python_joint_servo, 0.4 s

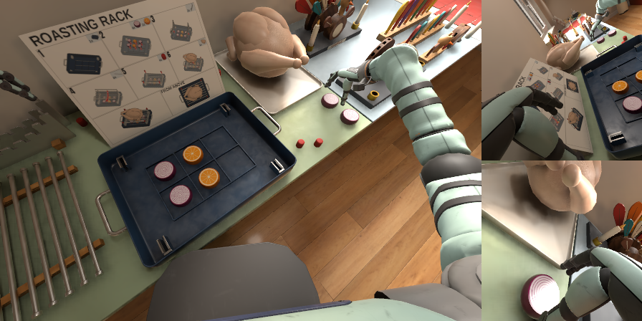R joints 47 51 -11 70 80 -76 10, 645 -400 48, 0 0 -100, 97 26 0, 80, tips 13 -7 104, 18 85 105, 3 86 105. L joints 14 83 23 109 138 -91 14, 438 364 255, -4 -19 -98, -77 64 -9, 80, tips 13 7 104, 18 -86 105, 3 -85 105. Torso joints 177. Base. Head -6 50. Camera 175 -8 514, 46 -7 -89, -11 -99 2
right.servo_j([0.812, 0.884, -0.191, 1.218, 1.401, -1.334, 0.176])
right.gripper.move(0.080)
right.move_thumb(0.013, -0.007, 0.104)
right.move_index(0.018, 0.085, 0.105)
right.move_middle(0.003, 0.086, 0.105)
left.servo_j([0.238, 1.449, 0.403, 1.905, 2.409, -1.594, 0.250])
left.gripper.move(0.080)
left.move_thumb(0.013, 0.007, 0.104)
left.move_index(0.018, -0.086, 0.105)
left.move_middle(0.003, -0.085, 0.105)
torso.move(0.177)
base.move(0.000, 0.000, 0.000)
head.move(-0.112, 0.877)

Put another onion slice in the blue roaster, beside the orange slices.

right.servo_j([0.810, 0.885, -0.192, 1.227, 1.400, -1.336, 0.183])
right.move_thumb(0.013, -0.007, 0.105)
right.move_index(0.018, 0.086, 0.106)
left.move_thumb(0.013, 0.007, 0.105)
